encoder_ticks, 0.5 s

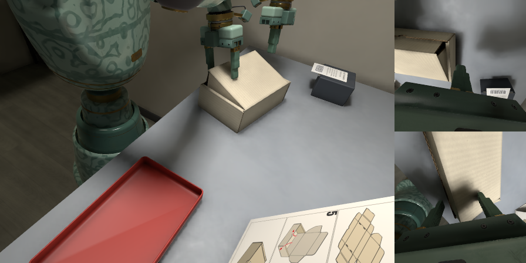R joints 99 5 -103 104 -139 105 4, 421 13 928, 26 -13 -96, 86 -41 29, 77. L joints 63 39 -47 98 108 -117 50, 533 202 949, 14 -23 -96, 58 81 -11, 0. Torso joints 314. Base. Camera 531 -589 1263, -18 70 -69, 93 35 10
3177,2107,873,3236,465,3247,2090,77,2760,2495,1509,3168,3274,714,2612,0,314,0,0,2048

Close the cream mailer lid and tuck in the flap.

3103,2162,942,3168,590,3189,1978,79,2675,2520,1579,3270,2950,813,2227,48,314,0,0,2048
